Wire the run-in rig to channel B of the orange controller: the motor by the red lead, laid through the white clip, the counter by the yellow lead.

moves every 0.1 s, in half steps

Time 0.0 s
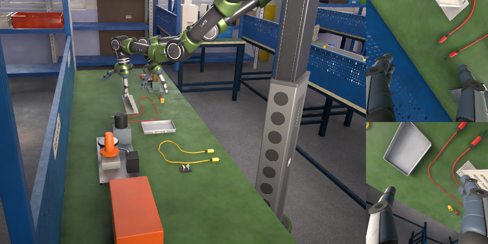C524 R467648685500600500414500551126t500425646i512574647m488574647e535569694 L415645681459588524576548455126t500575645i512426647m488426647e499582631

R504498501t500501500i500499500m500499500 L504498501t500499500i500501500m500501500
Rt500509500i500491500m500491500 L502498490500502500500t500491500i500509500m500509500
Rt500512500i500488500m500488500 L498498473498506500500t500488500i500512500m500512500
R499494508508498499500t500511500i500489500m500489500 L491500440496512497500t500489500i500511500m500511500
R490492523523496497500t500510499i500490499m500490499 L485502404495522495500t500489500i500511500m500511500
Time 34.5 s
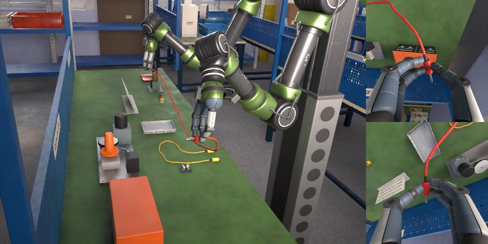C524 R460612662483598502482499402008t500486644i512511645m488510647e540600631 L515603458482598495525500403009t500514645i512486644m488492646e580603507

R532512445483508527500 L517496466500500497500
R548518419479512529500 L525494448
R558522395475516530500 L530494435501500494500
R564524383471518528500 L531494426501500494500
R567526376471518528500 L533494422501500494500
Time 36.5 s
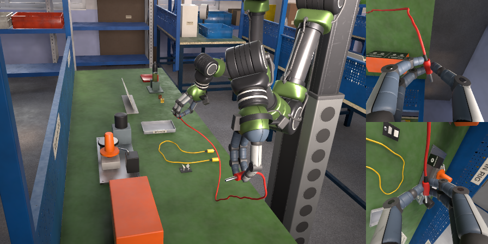C524 R500640576438576480445440441008t500485645i512511645m488509647e585605637 L535599408494600499525500403009t500514645i512486644m488492646e575595482

R548580395492532481500
R543584405495534479500
R532594435501534474500
R518606467506536471500
R507616503510536469500
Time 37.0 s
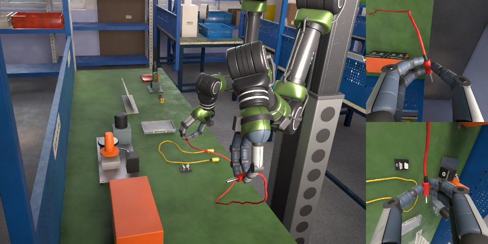C524 R508657560445583491427447457008t500485645i512511645m488509647e576606628 L535599407494600498525500403009t500514645i512486644m488492646e575595481

R498620528511534467500
R492614547512530465500
R488600555512524465500
R487576551508516467500 L502496503
R490552541506510471500
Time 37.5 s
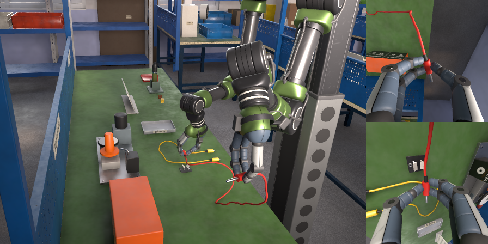C524 R507678568465593507410469470008t500485645i512511645m488509647e569606621 L535599407494600498525500403009t500514645i512486644m488492646e575595481

R493528527505506479500
hold
hold
hold
Rm500469481
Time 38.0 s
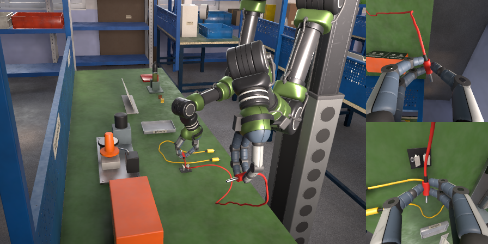C524 R506682571474596510407478471008t500485645i512511645m488509647e566606618 L535599407494600498525500403009t500514645i512486644m488492646e575595481

hold
hold
hold
L501498504
hold
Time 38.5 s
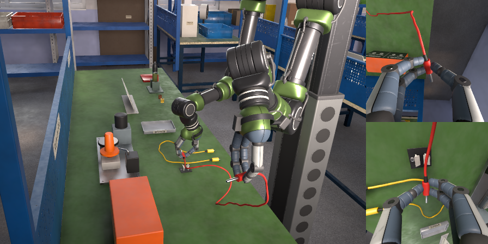C524 R506682571474596510407478471008t500485645i512511645m488509647e566606618 L535599407494600498525500403009t500514645i512486644m488492646e575595481

L500496507
L501496504
hold
hold
hold
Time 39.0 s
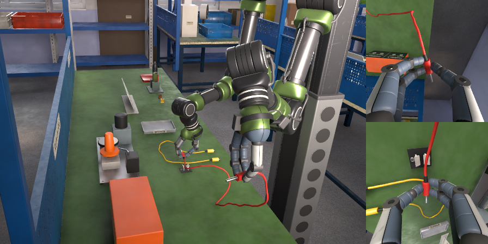C524 R506682571474596510407478471008t500485645i512511645m488509647e566606618 L535599407494600498525500403009t500514645i512486644m488492646e575595481

L502498503
hold
hold
hold
hold
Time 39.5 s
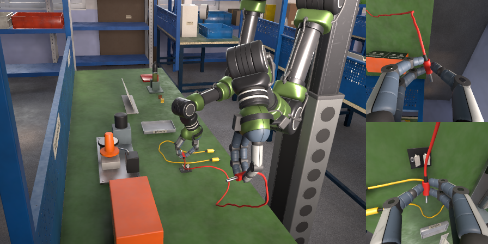C524 R506682571474596510407478471008t500485645i512511645m488509647e566606618 L535599407494600498525500403009t500514645i512486644m488492646e575595481

hold
L501496502
R501500502500498500500 L503488493
R500500500501494502500 L506474481502500499500
R499504498501488502500 L511454460
R498506497504482502500 L517434441
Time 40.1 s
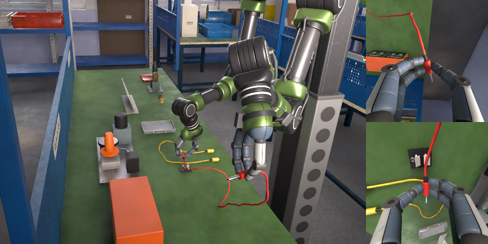C524 R506682571473596510408477469008t500485645i512511645m488509647e566606618 L536596405495600499525500403009t500514645i512486644m488492646e574593479

R498506497506478501500 L519420427
R497506495506476501500 L522414423
R498504497504480499500 L520424434
R499504498503486500500 L515442452
L510462473
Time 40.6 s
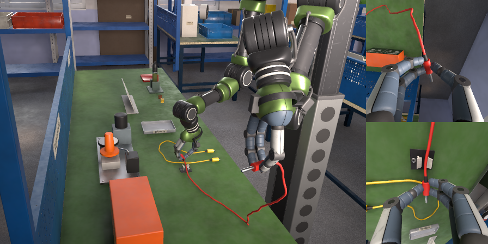C524 R505683570472595509413478456008t500485645i512511645m488509647e565606617 L539582391495600499525501403009t500514645i512486644m488492646e570583465

R501502502500496500500
L503490498
hold
hold
R501498502
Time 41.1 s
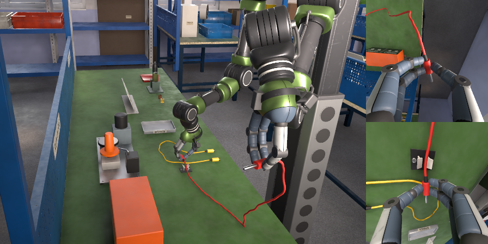C524 R505684570472595509413479455008t500485645i512511645m488509647e565606616 L539581389495600499525500403009t500514645i512486644m488492646e570582463

hold
hold
hold
R502502503502502499500
R502506503500504497500
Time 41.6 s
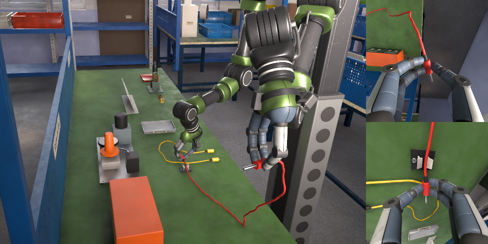C524 R505684570472596509413479455008t500485645i512511645m488509647e565606616 L539580389495600499525500403009t500514645i512486644m488492646e570582463

R502514503503506493500
R501520504503506493500
R499522506503506493500
R495520511
R491514521 L501500504
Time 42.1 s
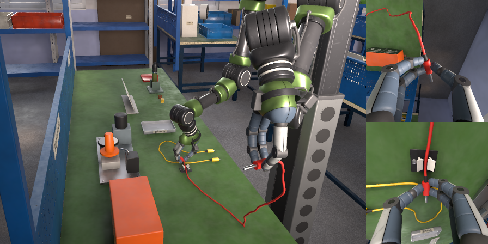C524 R505687570476596512411483458008t500485645i512511645m488509647e562605614 L539581389495600499525500403009t500514645i512486644m488492646e570582463

R488506535500502500500 L501506509
R483496552500504500500 L501524519
R480490568500506500500 L500548532
R476486581498508501500 L498574546
R474484587498504504500 L497592554
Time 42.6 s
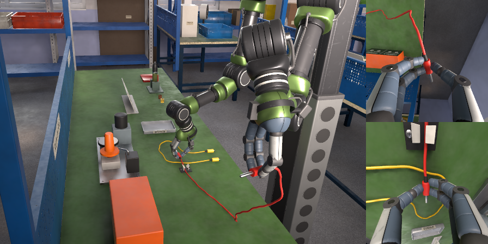C524 R501687581477596512410483461008t500485645i512511645m488509647e564606617 L539588394495600499525500403009t500514645i512486644m488492646e571586468

R469480591498488504500 L497604561
R465474589497468502500 L496610564
R458468586498446497500 L496612567
R453464582500428490500 L496614567t500478489i500506498m500524487
R450462582504414485500 L496612567
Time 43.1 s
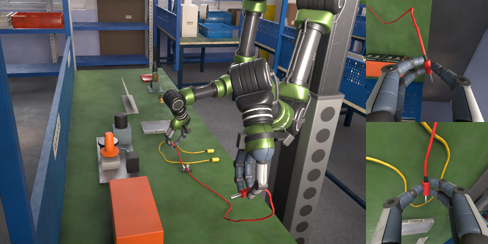C524 R493682597476597503423483438008t500485645i512511645m488509647e569606622 L538610405495600499525500403009t500514645i512486644m488492646e578596483

R448460582507408483500 L496612564
R446462580510404483500 L496612564
R445464581510404486500t500530484i500473484m500469480 L495612565
R444474579511404487500 L494612571
R441484579512404489500 L492608575
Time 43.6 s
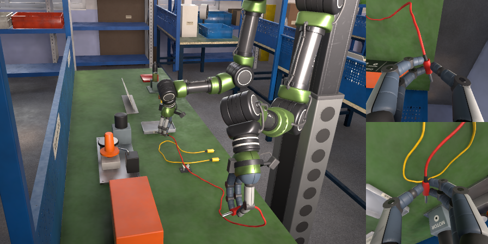C524 R483675611487599496472492404008t500485645i512511645m488509646e567606623 L536631417495600499525500403009t500514645i512486644m488492646e585603497

R436496575513404491500 L486604584
R433502572513406491500 L482600592
R427510559511418495500 L475598599
R422514543509434496500 L473596603
R422518521506456498500 L472594606
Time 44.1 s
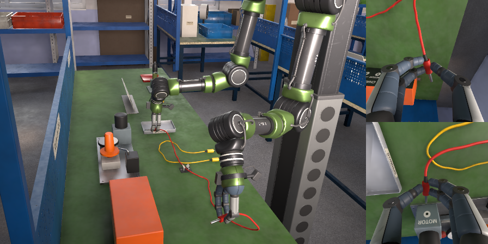C524 R469677623494600497526499403008t500485645i512511645m488509646e562606623 L532651435495600499525500403009t500514645i512486644m488492646e593606510

R422520501504474499500 L472592606
R435518492 L471590607500502500500
R451514490 L468586606500504500500
R473508493 L461576611500512500500
L454562614500520503500
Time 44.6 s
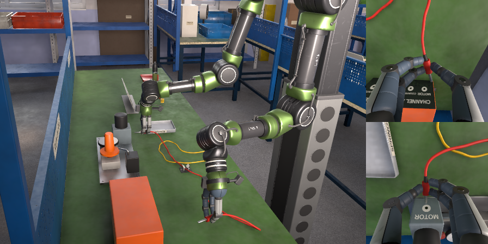C524 R459680622495600498534500406008t500485645i512511645m488509646e551604621 L525667455496600498522499403009t500514645i512486644m488491646e598606516

R496500498500500503500 L446548617501528502500
L440538619501534502500t500477488i500508497m500526485
L434532618501538502500t500474485i500511496m500528483
L431530613501538502500t500471483i500513495m500531481
L426528592501532502500t500470482i500515494m500532480
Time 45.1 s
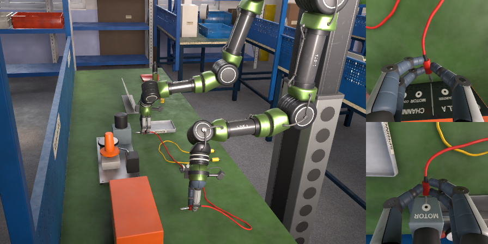C524 R458680622494600498534500406008t500485645i512511645m488509646e550603621 L513675477495600499500499400008t500514644i512486644m488491646e599606517

L424528566501526502500
L423526533
L421524507
L434518493
L451514490
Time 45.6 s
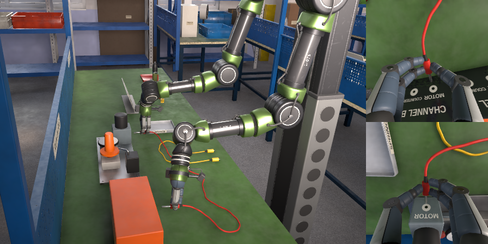C524 R458680622494600498534500406008t500485645i512511645m488509646e550603621 L498680482495600500491500400008t500513644i512486644m488491646e587605516

L473506493t500472484i500513495m500531481
L488502496t500478488i500508497m500527484
Lt500480490i500506498m500525486
hold
hold
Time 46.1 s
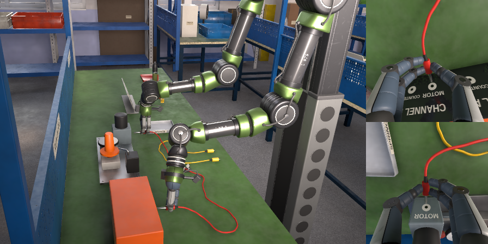C524 R458680622494600498534500406008t500485645i512511645m488509646e550603621 L496680482494600500491500400009t500514644i512486644m488491646e583604515

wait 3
L503500498
hold
hold
L502500499
hold
hold
